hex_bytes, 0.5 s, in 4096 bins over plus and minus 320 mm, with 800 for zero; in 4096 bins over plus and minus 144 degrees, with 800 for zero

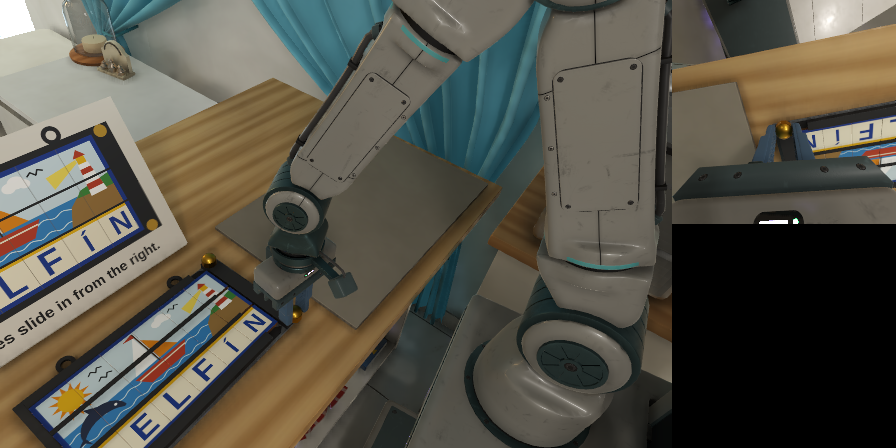R -11 573 402, 0 100 0, -68 0 -74, 23. Camera 626, 6 70 72, 100 -9 0

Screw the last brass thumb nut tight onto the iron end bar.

7E27FD80C800800800E13
